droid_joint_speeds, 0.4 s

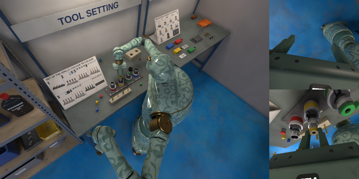R joints 90 72 -84 122 -98 93 -90, 370 -241 140, -15 41 -90, -94 -34 0, 25. L joints 123 79 -94 126 154 -131 71, 353 353 242, 0 0 -100, -42 -91 0, 110. Torso joints 320. Base. Camera 242 508 1069, -1 -56 -83, -99 -9 7

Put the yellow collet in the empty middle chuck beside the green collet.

[-0.03, 0.00, -0.01, 0.00, -0.01, -0.04, 0.00, 1.00, 0.00, 0.00, 0.00, 0.00, 0.00, 0.00, 0.00, 0.00, 0.000, 0.000, 0.000, 0.000]
